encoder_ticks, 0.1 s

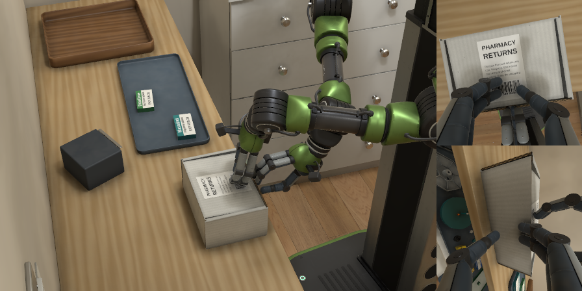R joints -62 -16 94 -25 -70 76, 373 -17 60, 90 -12 -43, 42 -5 90, 30, tips 0 -24 146, 12 23 146, -12 23 146. L joints -29 -3 100 35 -79 89, 433 -27 106, 28 -4 -96, -38 -92 -7, 23, tips 0 21 145, 12 -20 147, -12 -20 146. Torso joints 758. Base. Camera 914 980 1114, -30 -71 -64, -91 41 -2
1346,1863,3117,1767,1249,2913,30,0,-24,146,12,23,146,-12,23,146,1721,2009,3186,2446,1147,3056,23,0,21,145,12,-20,147,-12,-20,146,758,0,0,2048

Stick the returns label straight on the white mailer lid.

1346,1863,3118,1768,1248,2913,30,0,-24,146,12,23,146,-12,23,146,1714,1990,3200,2443,1152,3061,26,0,23,146,12,-20,147,-12,-20,147,757,0,0,2048
